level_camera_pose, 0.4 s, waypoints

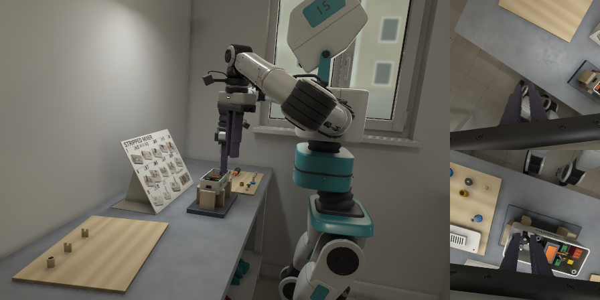R 16 345 1306, 0 100 0, -9 0 -100, 20. L 31 179 867, -1 100 0, -48 0 88, 15. Base. Camera 486, 1 20 98, 100 -6 0
R504586576500600500491500400020 L508545467499600500452500588015 B500500500

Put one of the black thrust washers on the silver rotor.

R504592576499600500491500400001 L508545467500600500452500588015
